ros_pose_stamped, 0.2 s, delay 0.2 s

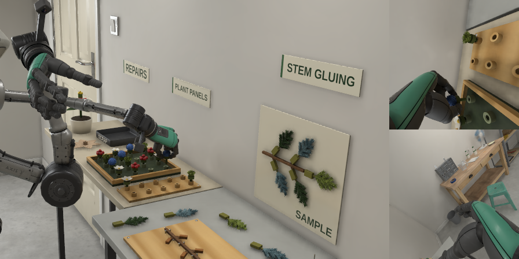R 358 -451 1223, 73 -58 -35, -65 -75 -10, 96, tips 15 -12 123, 21 106 124, 4 106 125, -13 107 122, -28 104 102. L 702 139 861, 15 57 -81, -96 26 0, 6, tips 16 -33 124, 15 -63 125, 6 -45 63, -10 -42 56, -22 -42 51. Base. Camera 271 -1342 1414, 32 90 -28, 94 -33 3
right_pose: {position: {x: 0.3579, y: -0.4514, z: 1.2234}, orientation: {x: 0.760, y: -0.314, z: 0.547, w: 0.159}}
right_gripper: {position: 0.0960}
right_thumb: {thumb_x: 0.0149, thumb_y: -0.0121, thumb_z: 0.1231}
right_index: {index_x: 0.0211, index_y: 0.1057, index_z: 0.1242}
right_middle: {middle_x: 0.0039, middle_y: 0.1063, middle_z: 0.1253}
right_ring: {ring_x: -0.0126, ring_y: 0.1067, ring_z: 0.1216}
right_little: {little_x: -0.0281, little_y: 0.1044, little_z: 0.1022}
left_pose: {position: {x: 0.7017, y: 0.1387, z: 0.8609}, orientation: {x: -0.577, y: 0.756, z: 0.188, w: 0.245}}
left_gripper: {position: 0.0062}
left_thumb: {thumb_x: 0.0156, thumb_y: -0.0327, thumb_z: 0.1237}
left_index: {index_x: 0.0153, index_y: -0.0629, index_z: 0.1247}
left_middle: {middle_x: 0.0063, middle_y: -0.0450, middle_z: 0.0629}
left_ring: {ring_x: -0.0100, ring_y: -0.0422, ring_z: 0.0561}
left_little: {little_x: -0.0218, little_y: -0.0417, little_z: 0.0508}
base: {forward: 0.0000, left: 0.0000, turn_left: 0.000}

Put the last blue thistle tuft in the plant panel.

right_pose: {position: {x: 0.3577, y: -0.4512, z: 1.2236}, orientation: {x: 0.760, y: -0.314, z: 0.547, w: 0.159}}
left_pose: {position: {x: 0.6998, y: 0.1392, z: 0.8566}, orientation: {x: -0.579, y: 0.755, z: 0.182, w: 0.246}}
left_gripper: {position: 0.0000}
left_thumb: {thumb_x: 0.0166, thumb_y: -0.0507, thumb_z: 0.1177}
left_index: {index_x: 0.0183, index_y: -0.0449, index_z: 0.1187}
left_ring: {ring_x: -0.0101, ring_y: -0.0428, ring_z: 0.0559}
left_little: {little_x: -0.0215, little_y: -0.0418, little_z: 0.0505}
base: {forward: 0.0000, left: -0.0001, turn_left: 0.000}
